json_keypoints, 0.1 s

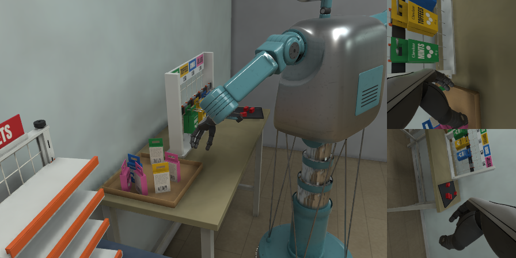R 358 -438 152, 44 -28 -85, 59 80 4, 24, tips 15 20 124, 15 74 126, 6 43 74. L 295 398 98, -20 55 -81, -97 1 24, 71, tips 15 -4 124, 24 -90 126, 6 -90 125. Base. Camera -626 1159 703, 72 -57 -40, -63 -78 -4
{"right": {"points": [305.4, -404.1, 254.5, 344.8, -455.9, 151.2, 371.1, -420.4, 152.9], "thumb": [15.2, 19.5, 124.5], "index": [15.1, 74.1, 125.7], "middle": [6.1, 43.4, 74.2]}, "left": {"points": [318.1, 331.4, 195.6, 250.4, 398.2, 109.4, 338.8, 396.9, 87.1], "thumb": [15.4, -3.8, 124.3], "index": [23.6, -90.0, 125.7], "middle": [6.1, -90.0, 125.4]}, "base": [0.0, 0.0, 0.000]}

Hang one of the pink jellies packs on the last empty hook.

{"right": {"points": [305.4, -404.2, 254.2, 344.8, -456.1, 151.0, 371.1, -420.5, 152.7], "thumb": [15.7, 19.1, 124.4], "index": [15.1, 74.2, 125.6], "middle": [6.0, 43.3, 74.2]}, "left": {"points": [317.9, 383.0, 215.5, 245.8, 443.2, 127.9, 334.7, 454.7, 110.2], "thumb": [15.5, -3.7, 124.3], "index": [23.5, -89.4, 125.7], "middle": [6.1, -89.4, 125.4]}}
